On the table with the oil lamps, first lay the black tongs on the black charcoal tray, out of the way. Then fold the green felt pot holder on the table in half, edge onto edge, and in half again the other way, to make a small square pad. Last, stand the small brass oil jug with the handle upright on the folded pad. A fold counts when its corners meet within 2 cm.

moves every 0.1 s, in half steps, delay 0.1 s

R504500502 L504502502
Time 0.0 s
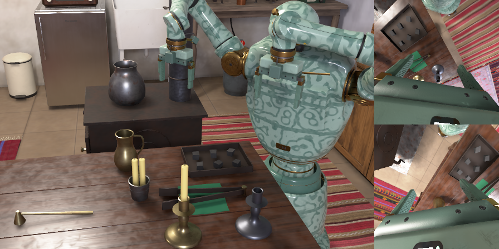C528 R493634587500600500583500444110e507570657 L568622524500600500583499444110e640582504

R502500501
R498500504
R493502510497502501500
R487502516494502499500
R484504523492504498500
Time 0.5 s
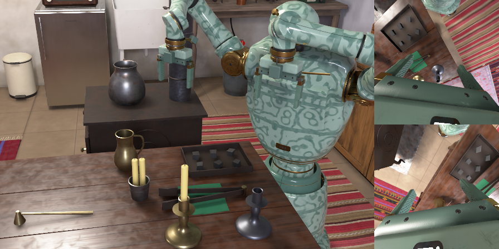C528 R491634588500600500582500443110e507571659 L568623524501600500583499444110e640582504

R479508527492504498500
R475514530492502498500e483542541
R474520534491502495500
R475526534489500494500
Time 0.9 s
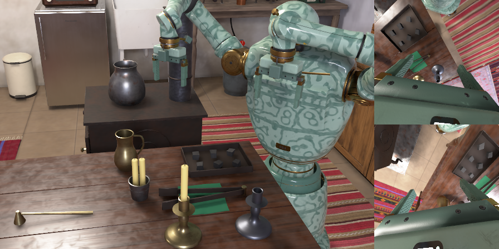C528 R486636594502600492581494441110e504580670 L568623524501600500583499444110e640582504

R480534530488498494500
R484542523486496493500
R488548510484494492500e466594532
R496552491482492491500e459604517
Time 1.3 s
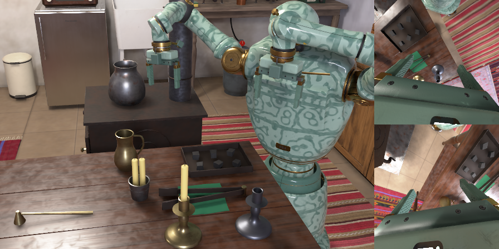C528 R481643600507598483581484443110e502591678 L568622524501600500583499444110e640582504

R505550469479494489500e457604500
R512540438472498488500e455604486
R520520405467508485500e452598466
R531496372460518477500e448590444
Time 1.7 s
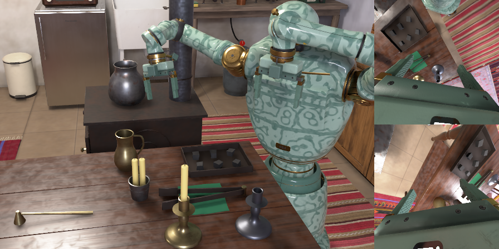C528 R481653593516593468581469451110e494612680 L568622524501600500583499444110e640581504

R539466347455526470500e450582427
R552440340457528462500e455560413
R568426348463522458500e462534408
R583434367476512460500e468512400
